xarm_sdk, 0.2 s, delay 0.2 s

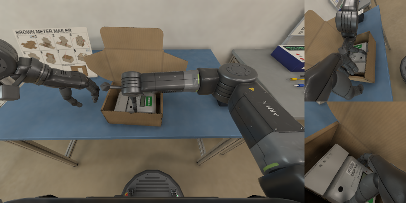R 454 81 937, -6 0 -100, 100 -1 -6, 96, tips 14 -12 121, 21 115 118, 4 115 119, -13 114 117, -28 111 97. L 344 237 1072, 0 0 -100, -50 87 0, 35, tips 15 -22 124, 21 -72 125, 4 -72 126, -13 -72 122, -28 -75 109. Base. Head 0 50. Camera 80 3 1402, 62 0 -78, 0 -100 0
right.set_servo_cartesian([453.7, 80.6, 937.4, -176.6, 0.0, 89.4])
right.set_gripper_position(850)
right.move_thumb(13.8, -12.4, 121.1)
right.move_index(20.8, 114.5, 117.5)
right.move_middle(4.1, 115.3, 118.6)
right.move_ring(-12.6, 113.9, 116.9)
right.move_little(-27.6, 111.4, 97.3)
left.set_servo_cartesian([344.3, 237.1, 1071.6, 179.9, -0.1, -150.3])
left.set_gripper_position(309)
left.move_thumb(15.2, -21.9, 124.2)
left.move_index(21.2, -72.0, 125.4)
left.move_middle(4.3, -71.6, 125.5)
left.move_ring(-12.6, -72.5, 121.9)
left.move_little(-27.5, -74.7, 109.4)
base.move(0.0, 0.0, 0.0)
head.move(0.1, 49.9)

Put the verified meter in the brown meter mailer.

right.set_servo_cartesian([453.2, 80.0, 932.7, -176.4, 0.1, 89.5])
right.move_thumb(15.5, -14.0, 120.9)
right.move_index(20.6, 117.3, 115.5)
right.move_middle(3.5, 118.0, 116.9)
right.move_ring(-12.6, 116.8, 114.4)
right.move_little(-27.6, 113.8, 95.8)
left.set_servo_cartesian([344.5, 237.1, 1071.6, 179.9, 0.0, -150.3])
left.set_gripper_position(311)
left.move_thumb(15.3, -22.1, 124.3)
left.move_index(21.2, -72.6, 125.4)
left.move_middle(3.9, -72.2, 125.5)
left.move_ring(-12.6, -72.5, 122.0)
left.move_little(-26.9, -73.8, 108.6)
base.move(0.1, 0.0, 0.0)
